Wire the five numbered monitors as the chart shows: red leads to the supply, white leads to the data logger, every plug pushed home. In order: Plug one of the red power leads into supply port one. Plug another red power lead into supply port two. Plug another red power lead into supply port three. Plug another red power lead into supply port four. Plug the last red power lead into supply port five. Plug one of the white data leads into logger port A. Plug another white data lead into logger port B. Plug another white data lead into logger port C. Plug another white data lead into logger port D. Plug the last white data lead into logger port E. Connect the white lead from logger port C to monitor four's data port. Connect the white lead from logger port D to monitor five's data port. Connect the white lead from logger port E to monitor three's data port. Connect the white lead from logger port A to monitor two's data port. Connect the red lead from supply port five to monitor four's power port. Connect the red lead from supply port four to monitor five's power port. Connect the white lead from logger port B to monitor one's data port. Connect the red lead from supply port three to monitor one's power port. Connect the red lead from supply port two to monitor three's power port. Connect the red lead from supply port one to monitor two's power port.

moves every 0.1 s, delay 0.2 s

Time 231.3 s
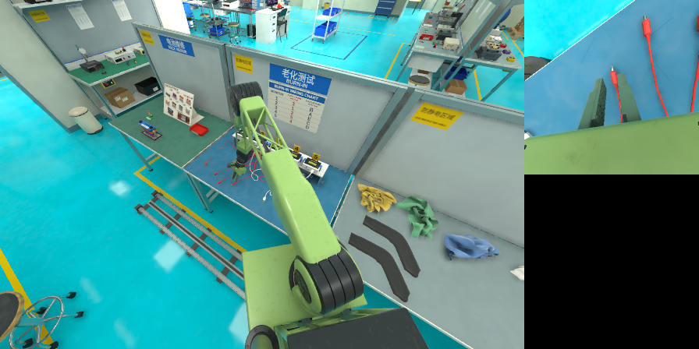C552 R447762440461586469438500578021e484597429 E490552

R496513497
R496515497501499500500
R497514498
R499511499
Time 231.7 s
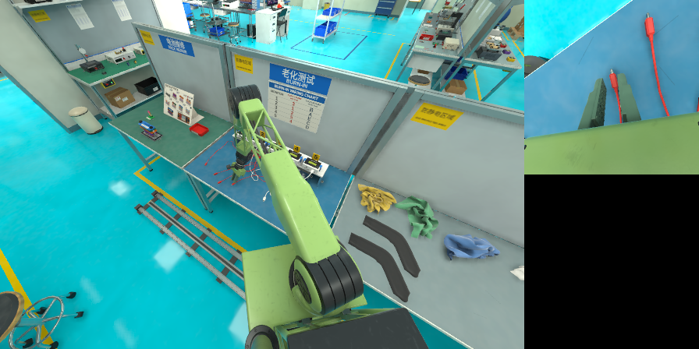C552 R446766439461586468437500578021e483600429 E490552

R500509500
R500509500
R500507500
R500505501
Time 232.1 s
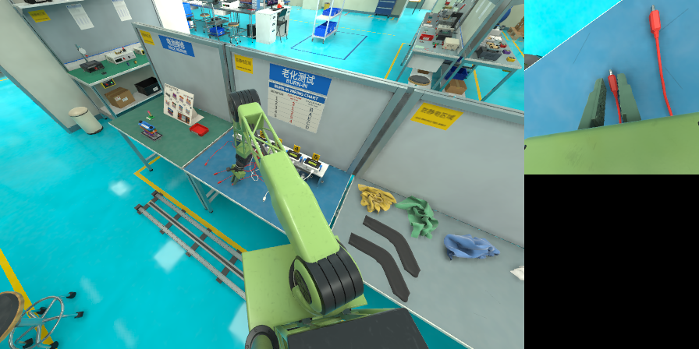C552 R445771439461587468436500577021e482605429 E490552

R500503501
R500502500
hold
R500500500500500500479
